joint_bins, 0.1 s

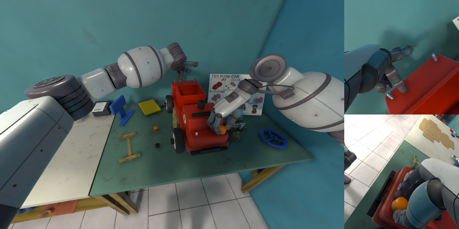R joints 66 64 -26 124 104 -92 -39, 510 -276 1046, -3 -12 -99, -2 99 -12, 23, tips 21 37 153, 34 81 154, 8 80 154. L joints 112 10 -82 73 46 -65 55, 929 -173 1073, 20 -5 -98, -95 24 -21, 0, tips 81 -108 103, 25 -65 155, 8 -54 93. Torso joints 449. Base. Head -9 41. Camera 214 -12 1413, 74 -11 -66, -15 -99 0

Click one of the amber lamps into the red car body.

128 128 128 128 128 128 128 18 128 128 128 128 128 128 128 128 128 128 128 128 128 128 128 128 0 130 127 129 128 128 128 128 128 128 128 128 128 128 128 128
